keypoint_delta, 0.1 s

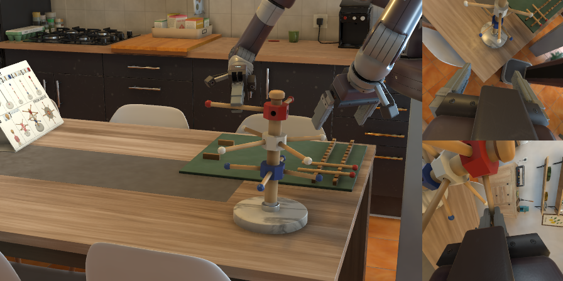R 65 396 1645, -10 42 -90, -11 -90 -41, 11. L 269 347 1311, -22 79 58, 94 0 35, 94. Base. Camera 1445, 0 29 96, 100 1 0

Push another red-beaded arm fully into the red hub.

R501500499501517508497483493 L500500500500500500500500500 B500500500
